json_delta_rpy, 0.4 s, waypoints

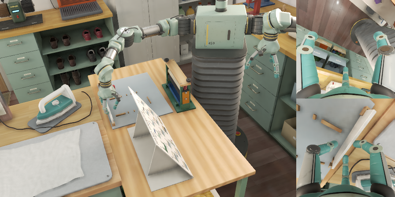R 535 -575 954, 3 -6 -100, 49 -87 7, 46, tips 0 -31 147, 27 15 147, -27 15 146. L 400 209 1154, 0 0 -100, 0 -100 0, 142, tips 0 82 147, 71 -41 147, -71 -41 147. Base. Camera 1642 -54 1875, -78 -21 -59, -19 98 -9

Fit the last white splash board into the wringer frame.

{"right": {"position": {"x": 0.0, "y": 0.0, "z": -4.0}, "rotation": {"roll": 0.0, "pitch": -0.2, "yaw": 0.0}, "grip": 0.29, "thumb": {"thumb_x": 0.0, "thumb_y": 4.0, "thumb_z": 2.0}, "index": {"index_x": -3.0, "index_y": -2.0, "index_z": 1.0}, "middle": {"middle_x": 3.0, "middle_y": -2.0, "middle_z": 1.0}}, "left": {"position": {"x": -0.5, "y": 0.4, "z": 0.1}, "rotation": {"roll": -0.1, "pitch": -0.1, "yaw": 0.0}}, "base": {"forward": -0.7, "left": -0.4, "turn_left": 0.0}}
